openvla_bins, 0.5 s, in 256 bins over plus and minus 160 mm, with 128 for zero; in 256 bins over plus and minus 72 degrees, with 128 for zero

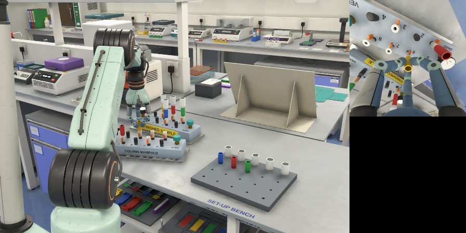R -140 28 1358, 3 92 38, -94 -10 32, 10, tips 0 -12 145, 11 7 145, -13 7 146. Base. Camera 635, -4 -93 -37

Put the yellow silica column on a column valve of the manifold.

128 121 125 128 128 128 14 128 109 140 152 142 147 103 142 147 128 128 128
